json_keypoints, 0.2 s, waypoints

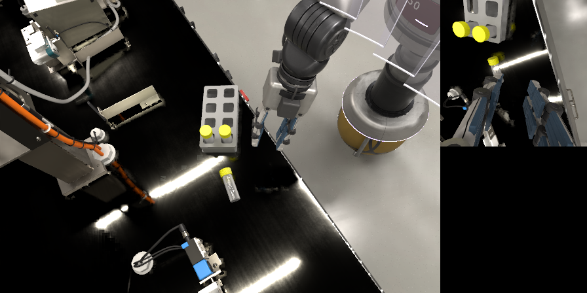R 698 123 171, 36 7 -93, -77 59 -26, 41. Camera 858 365 807, -8 -40 -91, -86 49 -13
{"arm": {"points": [654.7, 114.7, 282.4, 721.4, 104.9, 178.5, 674.7, 140.7, 163.0]}}

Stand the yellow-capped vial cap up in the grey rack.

{"arm": {"points": [671.2, 102.5, 265.5, 743.2, 103.7, 165.5, 696.8, 129.3, 148.0]}}
